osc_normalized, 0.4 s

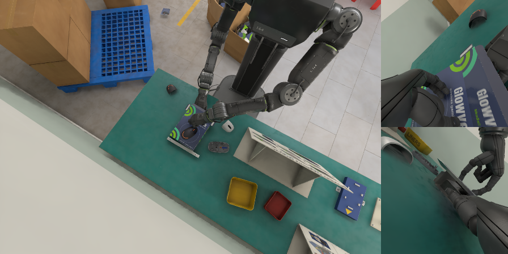R 479 -150 755, 33 9 -94, 90 27 34, 24, tips 47 87 63, 22 119 84, 3 129 86, -15 122 82, -34 103 71. L 578 -123 839, 13 4 -99, -37 93 -1, 40, tips 13 -13 105, 20 -65 106, 5 -66 105, -8 -34 55, -18 -33 50. Base. Camera 868 10 1776, -26 -16 -95, -51 86 -1

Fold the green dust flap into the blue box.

[-0.309, -0.041, 0.014, -0.001, 0.000, -0.007, 0.41, 0.000, 0.000, 0.000, 0.000, 0.000, 0.000, 0.000, 0.000, 0.000, 0.000, 0.000, 0.000, 0.000, 0.000, 0.000, 0.000, 0.000, 0.000, 0.000, 0.000, 0.000, -0.03, 0.000, 0.000, 0.000, -0.002, -0.007, 0.000, 0.000, 0.000, 0.000, 0.000, 0.000, 0.000, 0.000, 0.000, 0.000, 0.000, 0.000, 0.000]
